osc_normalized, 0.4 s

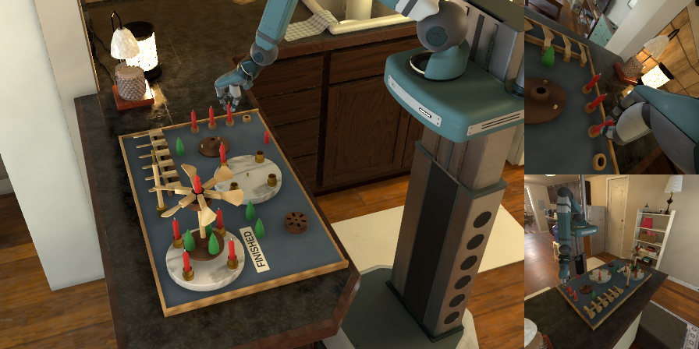R 430 -437 988, 0 0 -100, 63 -78 0, 0, tips 15 35 124, 16 57 125, 7 44 71. Base. Camera 955 994 2008, -31 -70 -65, -91 41 -1

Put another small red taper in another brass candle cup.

[-0.007, 0.150, 0.141, 0.009, -0.004, 0.037, 1.00, 0.000, 0.006, 0.001, 0.001, -0.006, 0.001, 0.000, 0.001, -0.020, 0.000, 0.000, 0.000]
